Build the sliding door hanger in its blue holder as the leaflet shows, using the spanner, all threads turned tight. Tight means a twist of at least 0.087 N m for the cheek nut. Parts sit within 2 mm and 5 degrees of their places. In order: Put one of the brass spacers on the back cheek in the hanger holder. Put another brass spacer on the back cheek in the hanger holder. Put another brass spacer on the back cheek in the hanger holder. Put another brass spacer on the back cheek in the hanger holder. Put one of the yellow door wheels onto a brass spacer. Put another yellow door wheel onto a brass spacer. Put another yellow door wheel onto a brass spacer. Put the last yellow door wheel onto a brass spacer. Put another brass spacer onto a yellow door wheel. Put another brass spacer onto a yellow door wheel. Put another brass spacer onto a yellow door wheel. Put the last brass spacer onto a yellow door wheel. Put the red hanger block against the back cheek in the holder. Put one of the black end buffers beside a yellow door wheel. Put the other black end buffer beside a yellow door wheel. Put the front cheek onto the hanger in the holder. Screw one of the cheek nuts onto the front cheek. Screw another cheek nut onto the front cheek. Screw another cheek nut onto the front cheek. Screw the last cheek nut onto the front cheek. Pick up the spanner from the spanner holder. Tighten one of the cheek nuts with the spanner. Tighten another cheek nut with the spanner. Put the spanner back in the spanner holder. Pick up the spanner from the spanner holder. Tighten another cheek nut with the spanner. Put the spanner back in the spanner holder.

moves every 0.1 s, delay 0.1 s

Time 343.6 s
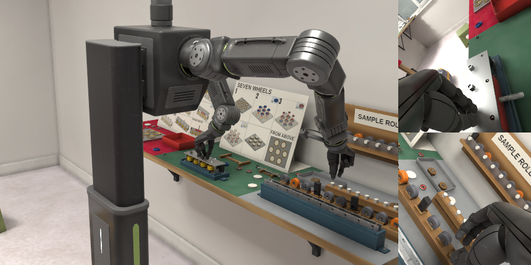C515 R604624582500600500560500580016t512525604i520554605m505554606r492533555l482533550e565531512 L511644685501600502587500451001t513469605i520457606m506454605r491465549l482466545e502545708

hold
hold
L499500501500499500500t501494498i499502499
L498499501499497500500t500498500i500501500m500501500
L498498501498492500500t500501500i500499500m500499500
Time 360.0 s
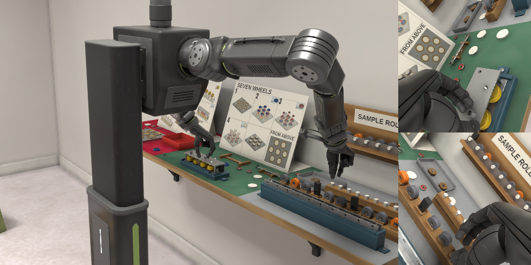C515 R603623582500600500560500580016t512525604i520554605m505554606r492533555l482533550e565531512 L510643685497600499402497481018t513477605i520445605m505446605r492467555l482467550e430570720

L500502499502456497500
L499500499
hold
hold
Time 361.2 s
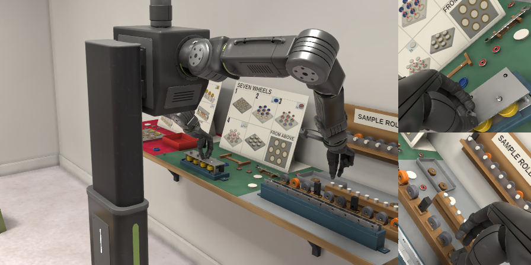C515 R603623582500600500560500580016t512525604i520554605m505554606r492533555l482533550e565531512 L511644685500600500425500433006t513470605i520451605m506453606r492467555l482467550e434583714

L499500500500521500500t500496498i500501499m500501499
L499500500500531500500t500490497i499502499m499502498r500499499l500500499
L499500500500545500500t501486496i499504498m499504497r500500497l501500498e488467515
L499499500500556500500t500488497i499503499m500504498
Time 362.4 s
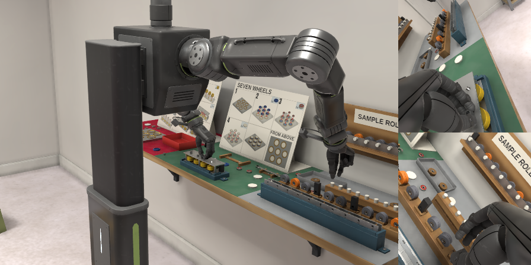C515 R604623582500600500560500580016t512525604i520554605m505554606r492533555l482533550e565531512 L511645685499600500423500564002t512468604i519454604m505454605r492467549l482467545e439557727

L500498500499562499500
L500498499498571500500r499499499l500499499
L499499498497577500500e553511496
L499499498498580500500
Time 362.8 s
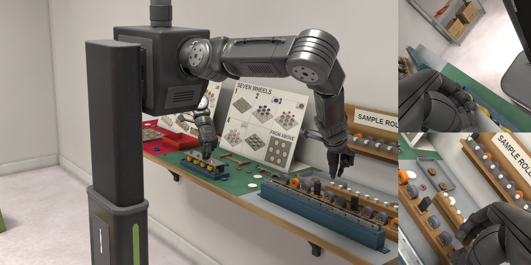C515 R604623582500600500560500580016t512525604i520554605m505554606r492533555l482533550e565531512 L511645686500600502477498597002t513467604i520452605m505454605r492466548l482466544e449557727

L499499498499579500500e567502490
L498499499499578500500r500499499l500499499
L498499499500577500500e569488484
L498499500500577501500e569481480
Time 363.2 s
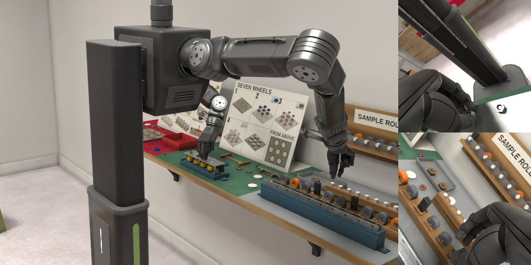C515 R604624582500600500560500580016t512525604i520554605m505554606r492533555l482533550e565531512 L511645685501600500556500583002t513469605i519454604m505455605r491466547l482465543e467559725

L498499500501577501500t500489496i500502500r500499500e571474475
L498499500502579501500e565473472
L498499500502580500500e561472468
L497499501501581500500e552475468
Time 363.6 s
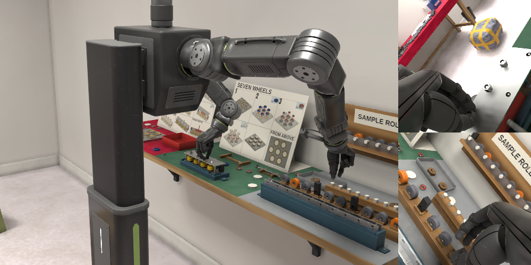C515 R604624582500600500560500580016t512525604i520554605m505554606r492533555l482533550e565531512 L511645685501600499599499516002t513469605i520453605m505455605r492465547l482465543e487552718

L497499501501567500500
L498499501501544501500
hold
L498500501500509500500
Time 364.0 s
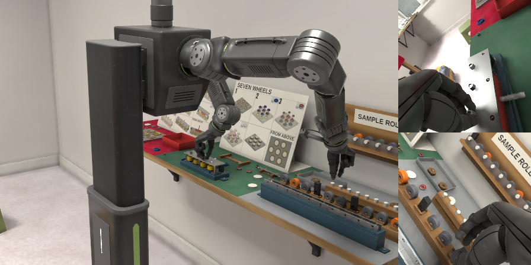C515 R604624581500600500560500580016t512525604i520554605m505554606r492533555l482533550e565531512 L511645685500600500588500453002t514469605i520453605m505455605r492465547l482465543e500546710

hold
hold
Lt498489496i499503499m500503498r500499500
L498500501500498499500t499495498i500501499m500501499
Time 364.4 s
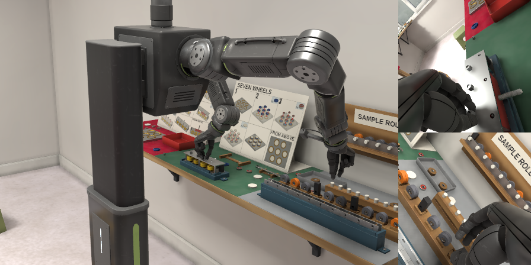C515 R604624582500600500560500580016t512525604i520554605m505554606r492533555l482533550e565531512 L511645685499600500586500448002t514469605i520453605m505455605r492465547l482465543e501545709

L498499501500496499500t500501500i500499500m500499500r500501500
L498498501500491499500r500501500
L498497500500486499500t500501500i500498500m500498500
L498495500500476500500t500501500i500497500m500498500e493500506
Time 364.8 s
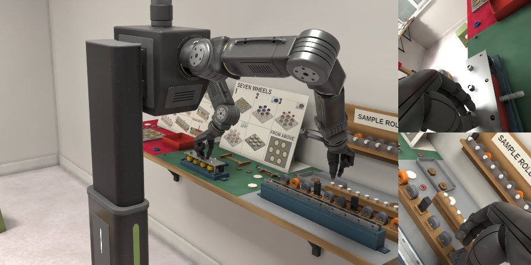C515 R604623582500600500560500580016t512525604i520554605m505554606r492533555l482533550e565531512 L511644685500600500588500453006t513471605i520452605m505454605r492465547l482465543e501545710

L498493500500466500500t500502500i500496500m500496500
L499492500500450500500t500505499i500495500m500493500r500501502l500501501
L499492500500437499500r500501505l501502505e468504522
L499494500500428500500t500503500i500497501l500501503e459508525
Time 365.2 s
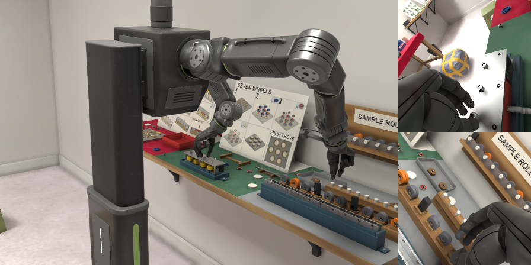C515 R604624582500600500560500580016t512525604i520554605m505554606r492533555l482533550e565531512 L511642685500600500599500488014t513475604i520448605m505448605r492466548l482466543e497545713

L499497501500424500500m500498500l500501502e455506525
L499499500499422500500r500500502l500500501e444514526
L499500500499421500500e433521525
L499499501499420499500r500500502l500500501
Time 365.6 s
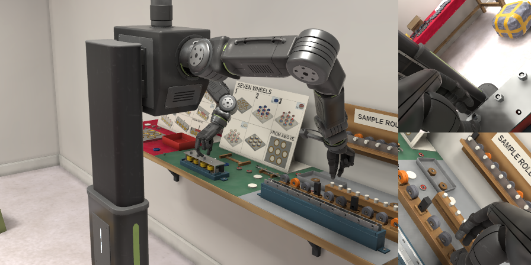C515 R604624582500600500560500580016t512525604i520554605m505554606r492533555l482533550e565531512 L511641685500600501578500562019t513477605i520445606m505445605r492466553l482467547e485548720

L498499502500420500500t499499500l500500501
L498499502500420499500r500500502l500500501
L499499501499422499500l500500501
L499499500499426499500l500500501e439503503
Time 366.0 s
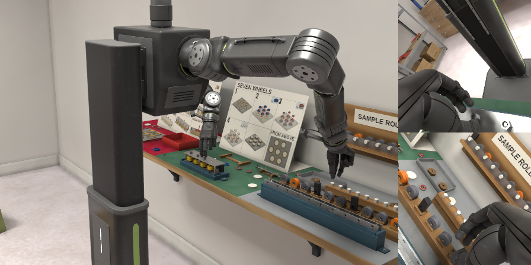C515 R604623582500600500560500580016t512525604i520554605m505554606r492533555l482533550e565531512 L511642685500600501507499600018t512476605i520445606m505445605r492466555l482467548e463552727

L499499500499431499500l501500502
L499499499499436499500e457502498
L500498498499441498500e456512494
L500497496498445498500
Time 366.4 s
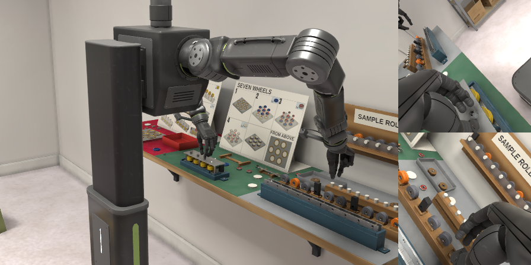C515 R603623582500600500560500580016t512525604i520554605m505554606r492533555l482533550e565531512 L510642686498600502439497579018t512476605i520445606m505445605r492466555l482467550e447552728

L500498497499445497500
L500499499500439498500
L500500501501433498500
L501502502502426497500
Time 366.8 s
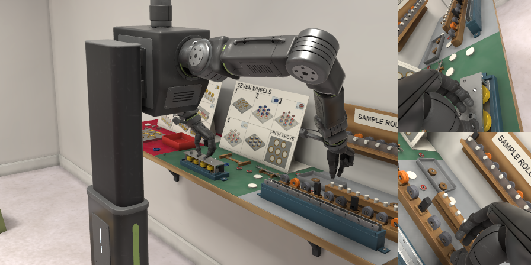C515 R603623582500600500560500580016t512525604i520554605m505554606r492533555l482533550e565531512 L510642685496600500405497532018t512476605i520445606m505445605r492466555l482467550e434560725

L502503503502422496500
L502504502502420496500
L502503501502430496500
L500502500502452497500
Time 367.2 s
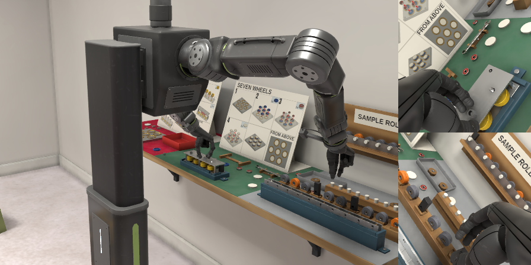C515 R603623582500600500560500580016t512525604i520554605m505554606r492533555l482533550e565531512 L510644686498600498411497455018t512476605i520445606m505445605r492466555l482467550e431573719

L499500499502474498500
hold
hold
hold
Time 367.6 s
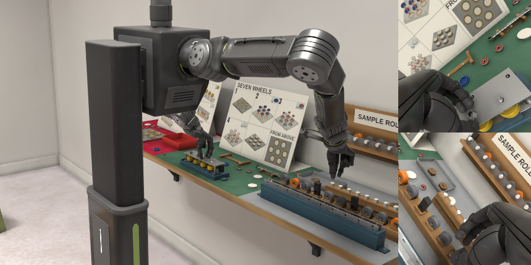C515 R604623582500600500560500580016t512525604i520554605m505554606r492533555l482533550e565531512 L511644686500600499429499430018t512476605i520445606m505445605r492466555l482467550e435583715

hold
L500500499500501500500t500495500i500505500m500503501
L499500499500503500500t500494500i500506500m500504501
L499500500500504500500t500494500i500507500m500505500
L499500500500506500500t500494500i500507500m500506500
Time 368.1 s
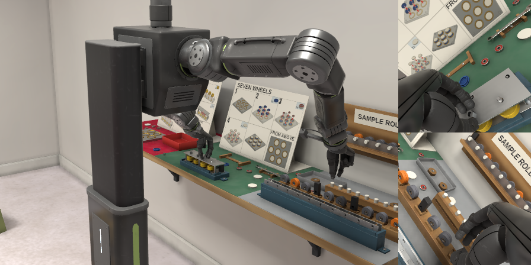C515 R604623582500600500560500580016t512525604i520554605m505554606r492533555l482533550e565531512 L511644685500600500429500430012t512472605i520449606m505447606r492466555l482467550e435583715

L499499500500509499500t500498500i500507500m500506500
L499500500500513499500t500500499i500502499m500506500
L499500500500521500500t501496499i499503499m500502499
L499500500500531500500t501491497i499505498m500502498
